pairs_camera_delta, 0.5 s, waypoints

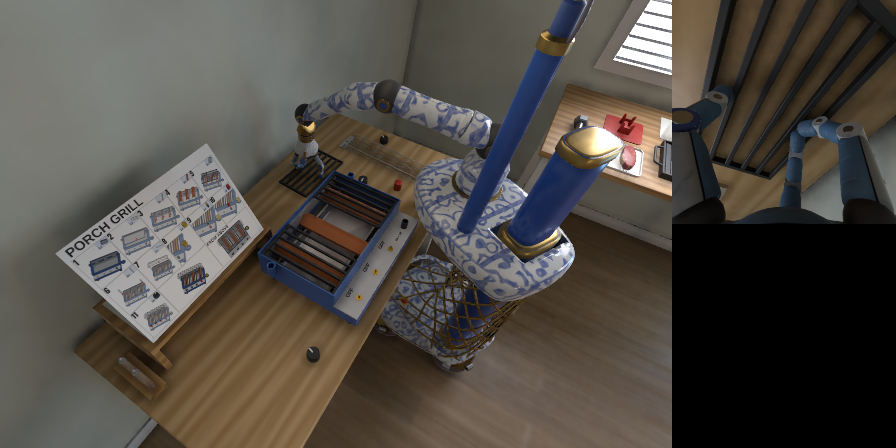R -115 -224 1480, -3 62 78, -81 -47 34, 62, tips 0 -69 146, 7 23 139, -7 23 139. Base. Camera 1020, 3 -63 -77

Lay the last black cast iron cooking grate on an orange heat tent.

position x=+1 y=-4 z=-6 rotation rx=-0.3 ry=+0.4 rz=-0.3 grip=-15 thumb thumb_x=+0 thumb_y=+63 thumb_z=-17 index index_x=+1 index_y=-38 index_z=-10 middle middle_x=+0 middle_y=-37 middle_z=-10 | base forward=+0 left=+0 turn_left=+0.0
